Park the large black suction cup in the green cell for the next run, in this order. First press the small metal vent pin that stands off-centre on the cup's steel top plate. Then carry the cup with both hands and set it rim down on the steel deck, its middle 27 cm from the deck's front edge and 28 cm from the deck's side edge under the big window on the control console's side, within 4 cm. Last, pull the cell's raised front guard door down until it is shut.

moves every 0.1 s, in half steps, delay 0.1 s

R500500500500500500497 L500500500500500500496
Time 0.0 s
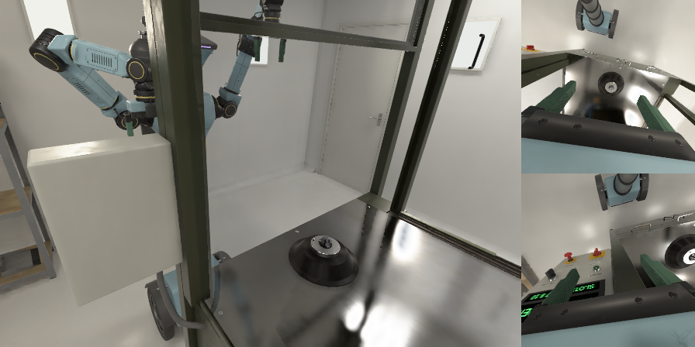C525 R413571452500600500579499562110e341505468 L508508524500600499579500561110e486490586

R487492504503504503500e489506499 L500508500500496500500
R465482508504510507493e475514495 L501520502500490500494
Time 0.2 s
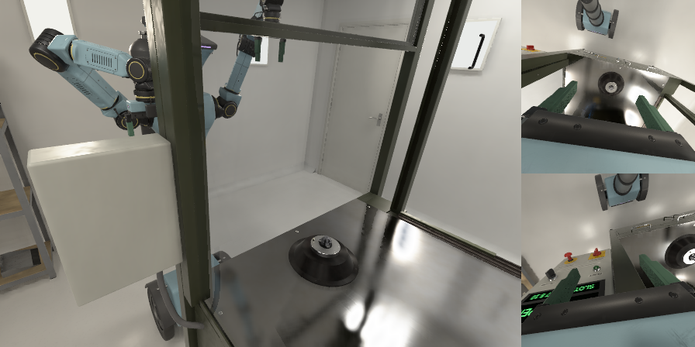C525 R412570452499600501579500561107e340506467 L508508524500600500578500562106e486490586

R440468516507518510500e459514502 L497534505498484501500e520506532
R415454523513524515492 L495546506496476501492e535514542
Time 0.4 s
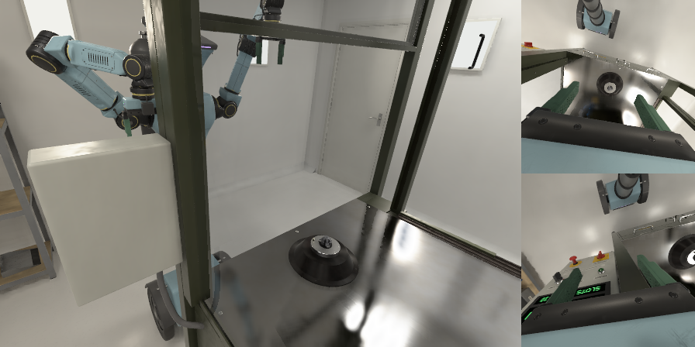C525 R408568453497600503582501558100e338507467 L508511524500600499576500565100e486490587

R405450530518528518500 L499556504496472501500e541520540
R404450535519530515491 L501558502496472501493e541522534
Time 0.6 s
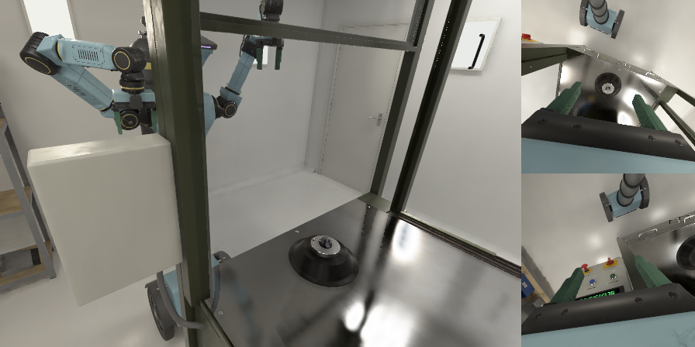C525 R396561457491599511588503547092e329509470 L507518525500600497567502574092e492492594

R408458534522530510500 L502560499496474501500e544526529
R414470534525530505490 L501558498498474501492e545528524
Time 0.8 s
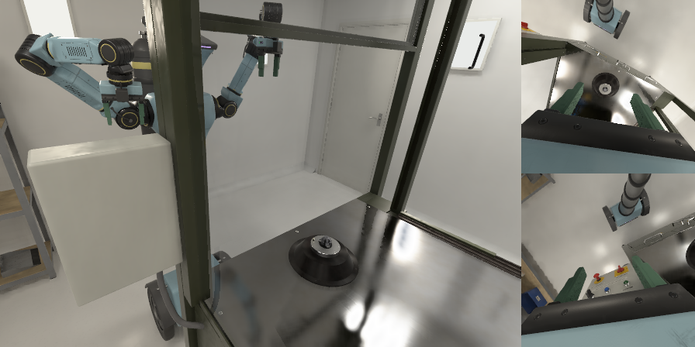C525 R388557460489598517592503539083e325510472 L508523525500600496561503579085e494494596

R426482532525528501500 L503558497498472501500e545530518
R442492530525528495491 L505558494496472501492e544532514
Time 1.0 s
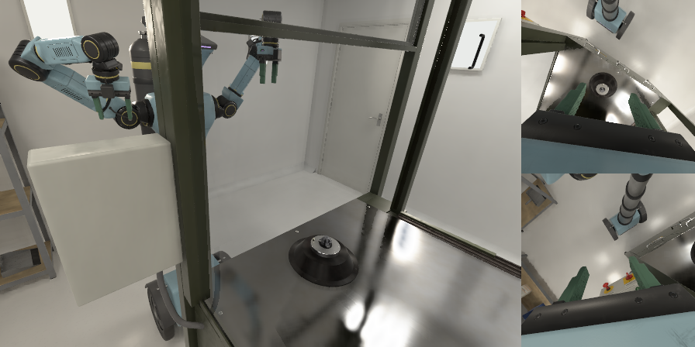C525 R377554465492595529596500527073e314517474 L508531525500600495550504587077e501498599

R459504525526526490500 L508558493496472501500e543536510
R470514519525526486492 L510556491496472501492e543538506
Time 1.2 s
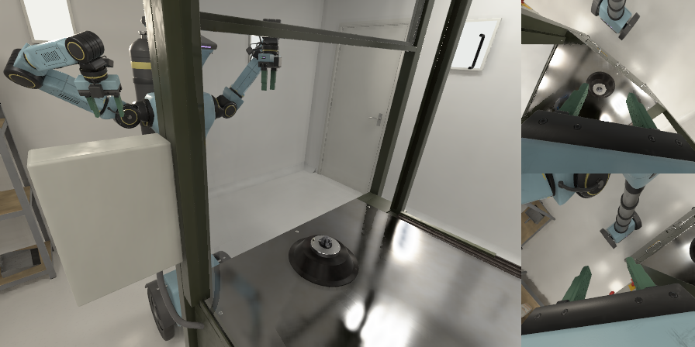C525 R373554467499592539598494517064e307524474 L509537524500600494540506591069e506502600

R484524511524524482500 L511554488496472501500e540536503
R496530507523522479492 L511554488496472501491e536532502
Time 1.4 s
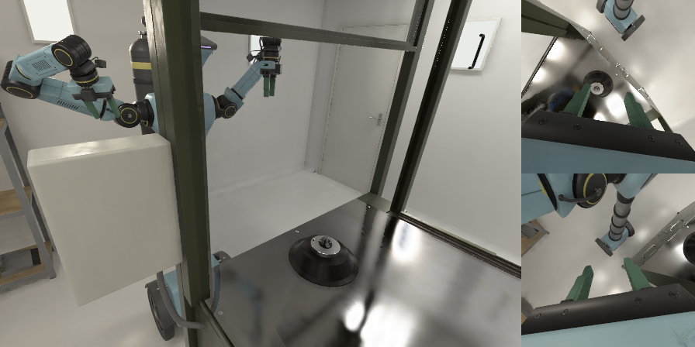C525 R371556469507589545599488509056e304529473 L509542523500600492533507594061e508504600

R506532505521520479500 L511550488496476501500e529530500
R513532502518518482500 L514544490496478501500e524526497
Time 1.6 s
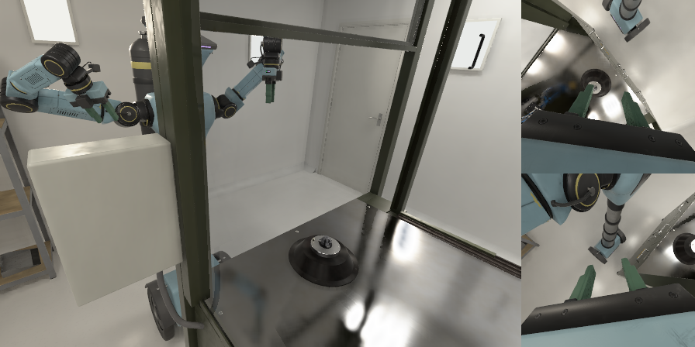C525 R372560470521583552597478497048e300547469 L511549522501600491521509597052e514509600

R519534501516516483492e532664445 L514540490498478501492e522524496
R527538498518518482500 L517542487498478501500e523526493
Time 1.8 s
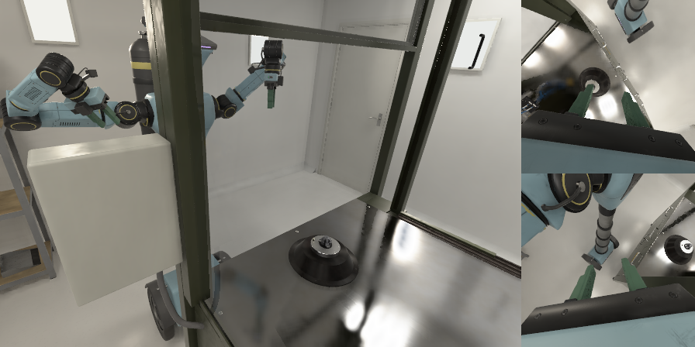C525 R373563470527579555596473492041e300555467 L512552521501599490515510598045e515511600

R535546498521520479493e541646484 L520546484496474501492e524530491
R542548500522522477500e519608513 L522546483497472503500e526532490
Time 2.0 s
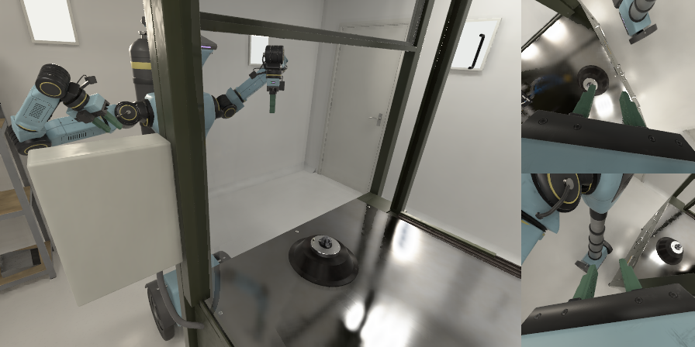C525 R376567469537573558593467483034e305574461 L514557519502599489506510599037e518514599

R548550500522522477491e509588529 L525544484497472503491e524532489
R554552499521522479500e514586531 L526542482496474501500e517524489
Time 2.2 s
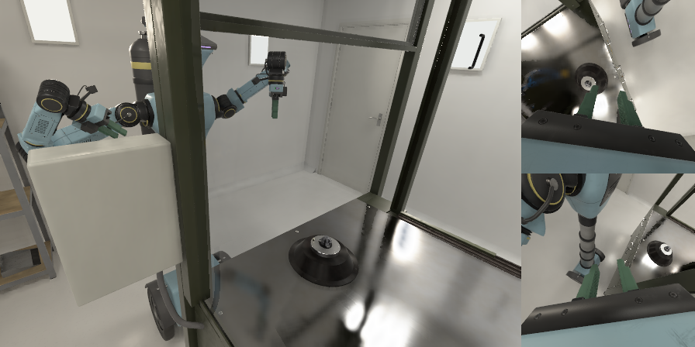C525 R383574470551562560586459469024e308591464 L517563517502599488492512599027e522519597

R560554499521522479492e519592536 L527542479496474501491
R565556502521524479500e523588541 L531540478498472501500
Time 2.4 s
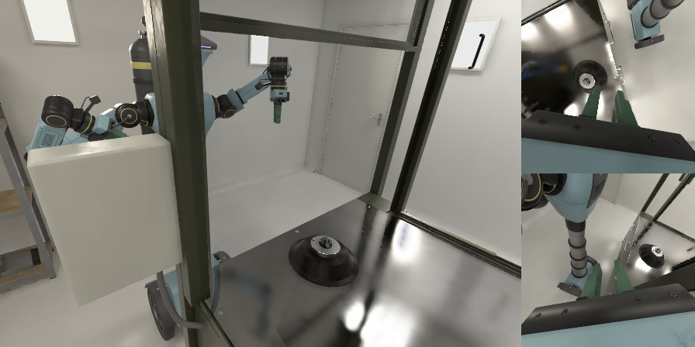C525 R389580469560552560580456459016e311601467 L520568515502599487482513598018e523521596

R571558506522524481493e522582548 L534538480498472501492
R576558511522524483500 L532536480496472501500
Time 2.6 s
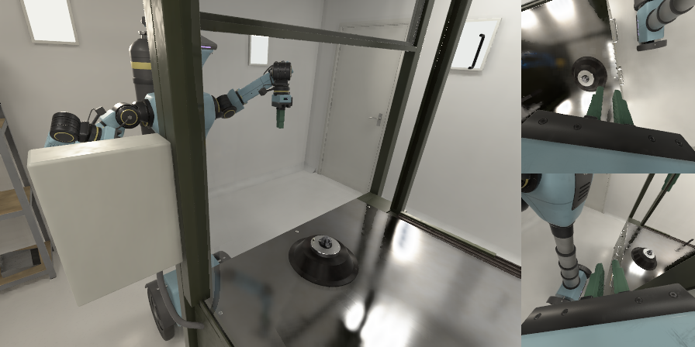C525 R395584470567545559574454451009e312606470 L523571513503599487474513596011e523521595

R579558514522526483492 L533536478496472501490
R582558517523526485500 L537534477498472501500e510518478
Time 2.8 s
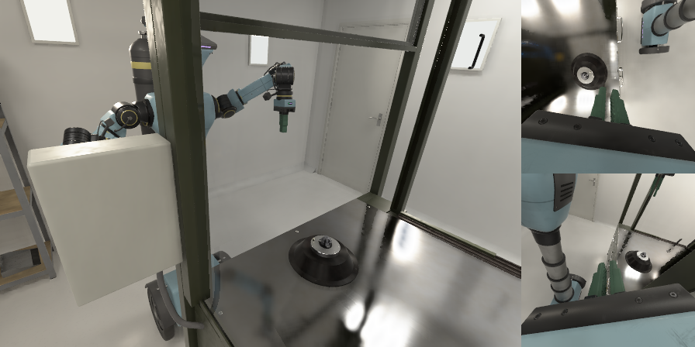C525 R406592472577533555564455438000e316618479 L527576510504599486461515591000e524523593

R582554517524526489500 L537530478498474501500
R553534511515516494500e493510525 L523518487498484501500
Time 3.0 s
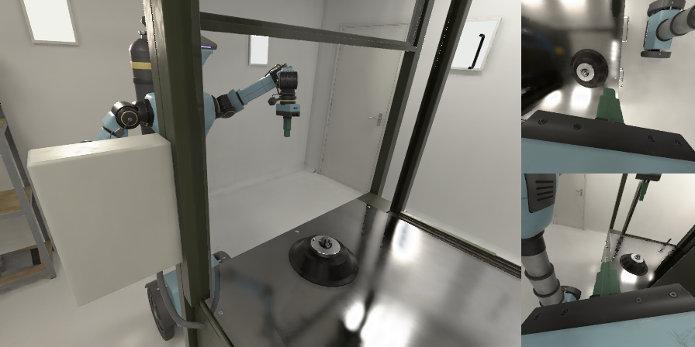C525 R415598473583524550555458428000e319625485 L531579508505599486452515587000e526525590

R521512506e455460490 L507506496
R500502500500502500500e442434473
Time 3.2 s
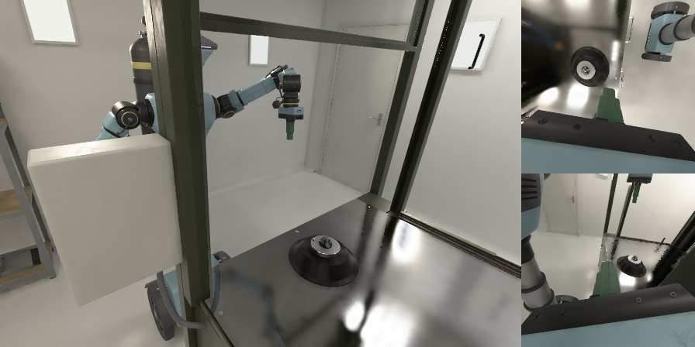C525 R418599474585522548553459426000e315621484 L532580507505599486450515585000e526525590

Re446430472 L498500501500500500500
R500500500e452428472
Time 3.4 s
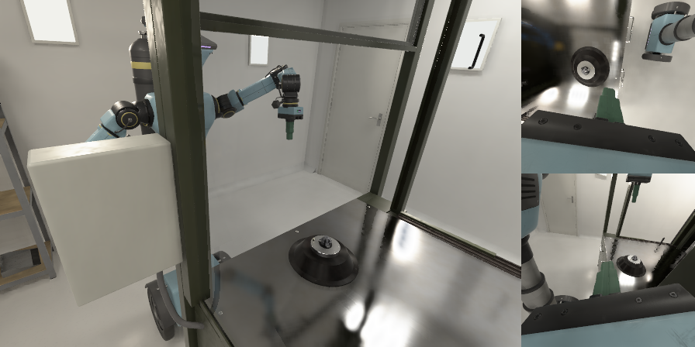C525 R417599474585522548553459425000e309614481 L532580507505599486450515585000e526525590

Re460426470 L502500499
Re467426472
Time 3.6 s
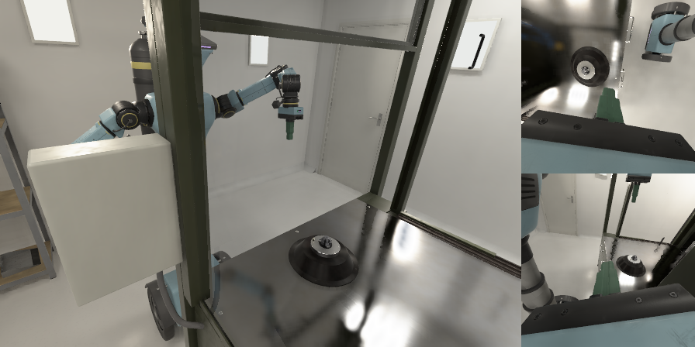C525 R417599474585522548553459425000e307610480 L532580507505599486450515585000e526525590

Re475424472
Re480426475
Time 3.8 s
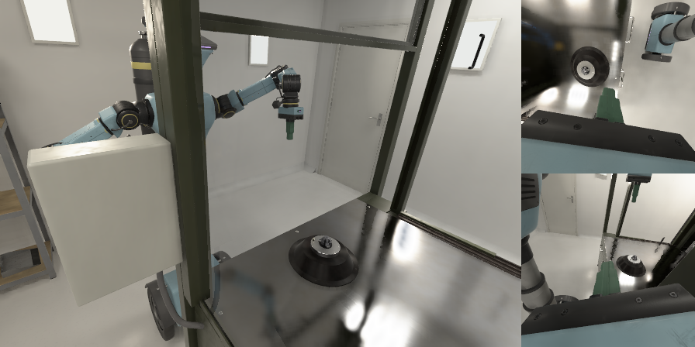C525 R417599474585522548553459425000e303602476 L532580507505599486450515585000e526525589

Re487432477
R502498499499500498500e491434478
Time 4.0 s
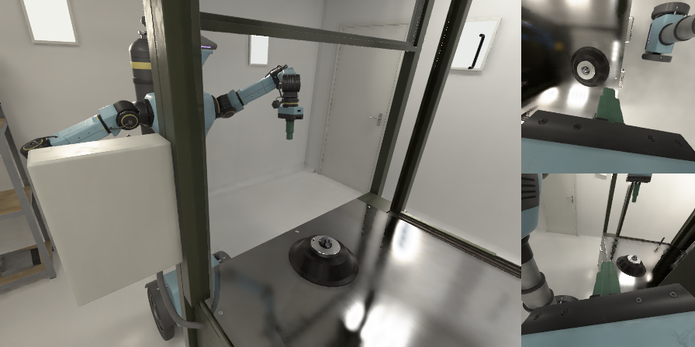C525 R417599474585522548553459425000e300593474 L532580507505599486450515585000e526525589

Re497432476
Re498438480
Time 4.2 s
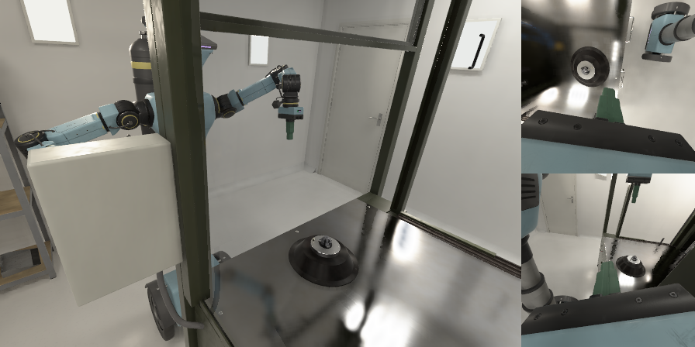C525 R417599474585522548552459425000e299586471 L532580507505599486450515585000e526525589

R509504503502502499500 L504502499500498500500
R525514507506508498500 L511508495500492500500
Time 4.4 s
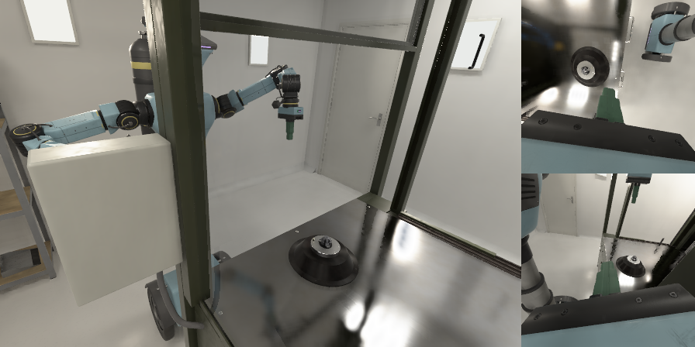C525 R418600475585521547552460425000e300578468 L532580507505599486450515585000e526525589

R536522508510512497500 L516512491498488501500e505512490
R538524509510512497500e519564501 L517512489498488501500e509518489
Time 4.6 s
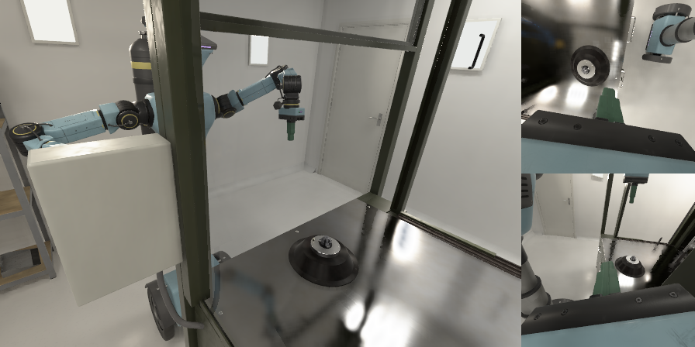C525 R422602475588519544548462421000e301580467 L534582506506599485446515583000e526526588

R541524513512512497500e522570504 L517514489500488500500e507516489
R559532516516518497500 L525518486498482501500
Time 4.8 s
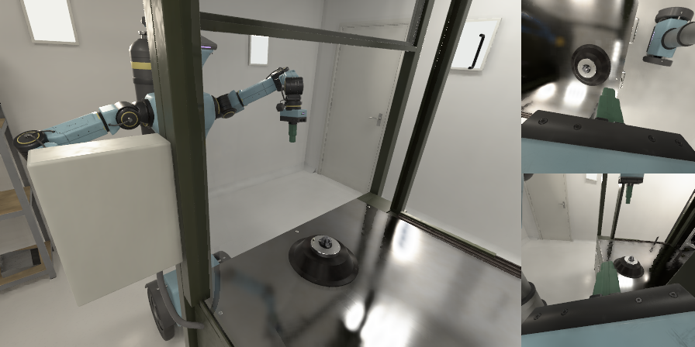C525 R426605477590516541544464418000e304588467 L536583505506599486442515580000e527528587

R581540520520524498500 L534522480499478502500
R572532518518520497500 L530520483499480502500
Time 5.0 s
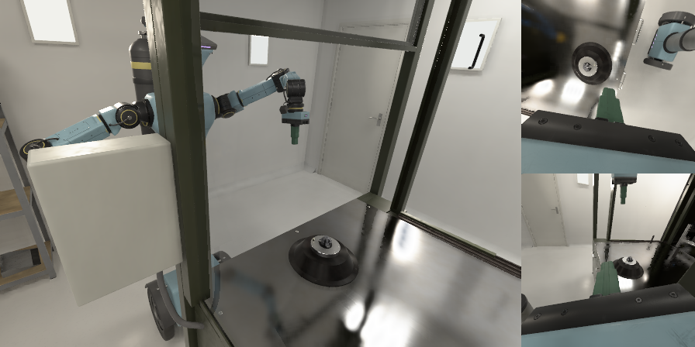C525 R435609479593512535537471412000e309597466 L540585503506599486435515575000e528529585

R545518510510514499500 L517514489498488501500
R525510505506510500500 L509508495499492498500
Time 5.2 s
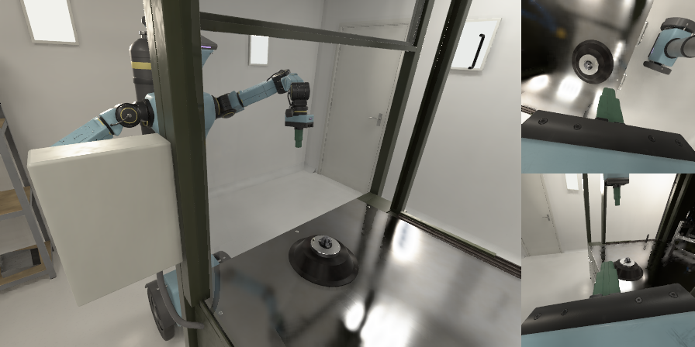C525 R441611480595509530532474409000e313600464 L542587501506599486431515571000e528530583

R520508504504508501500e518508490 L507504496499494498500
R521510502507508502500 L511506495500494500500
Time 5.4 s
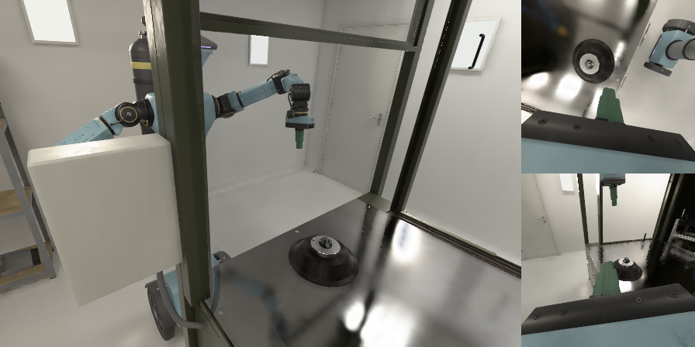C525 R443612481596509528529476407000e315601463 L543588501507599486430515569000e528530583

R525510501506508500500 L513508494500494500500
R526508505506506498500 L510508493500494500500
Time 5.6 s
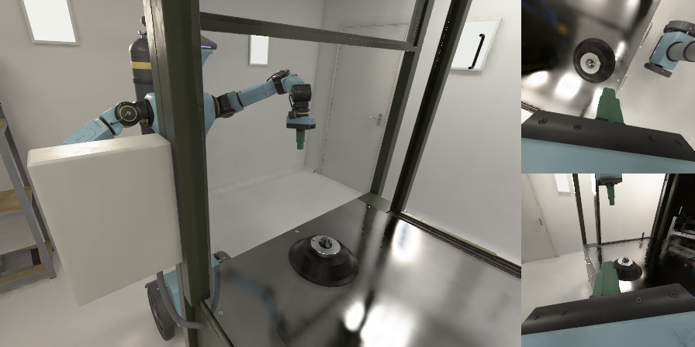C525 R446613481596508525526479406000e318601461 L544589500507599486428515568000e528530582

R525506507506506500500 L508506493498492501500
R530508504506510500500 L510506493498490501500
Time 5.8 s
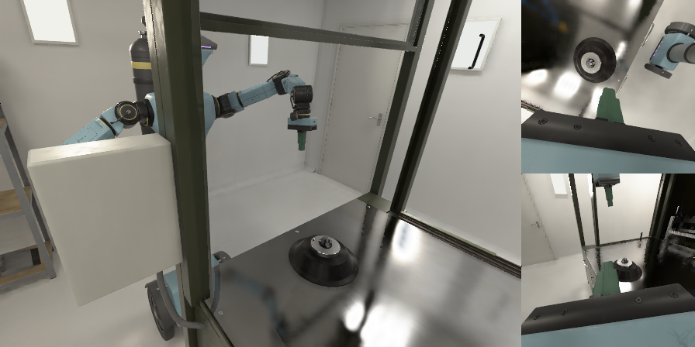C525 R448613482597507524525481405000e322598457 L545589499508599486426515566000e528531581

R546512499509514502500 L520512490500488500500
R559518501513518502500 L525516486500484500500
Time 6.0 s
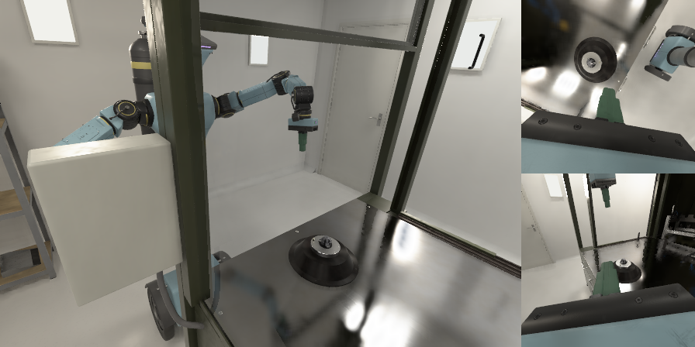C525 R451614482598507520521483404000e325595453 L546590499508599486424515563000e528531580

R568520498516520504500 L526518484498482501500
R584520496518524505500 L530522481498478501500
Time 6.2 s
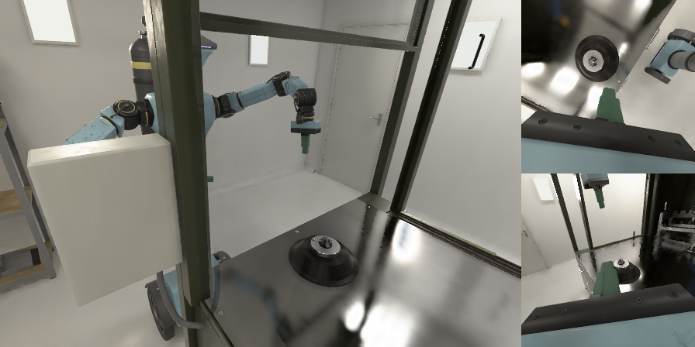C525 R458616482599507513514489402000e333595449 L549592497509599486420515558000e528532578

R599518489521528506500 L537526478498474501500
R607516481521530508500e623516493 L541530475497474503500e502530466
